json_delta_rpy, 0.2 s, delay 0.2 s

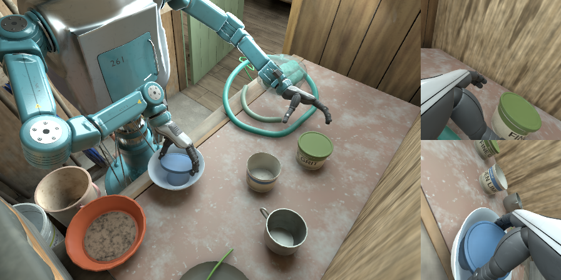R 440 -97 862, 10 -33 -94, 96 28 0, 96, tips 15 -11 123, 20 111 121, 3 105 125. L 656 298 889, 62 -67 -42, -73 -68 0, 96, tips 15 27 114, 21 -120 115, 4 -121 116. Camera 854 -403 1546, -44 49 -75, 74 67 0

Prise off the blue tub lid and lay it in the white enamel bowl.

{"right": {"position": {"x": 0.0, "y": -0.1, "z": 0.0}, "grip": 0.92, "thumb": {"thumb_x": -1.0, "thumb_y": 0.1, "thumb_z": -0.7}}, "left": {"position": {"x": 0.7, "y": -0.3, "z": 0.1}}}
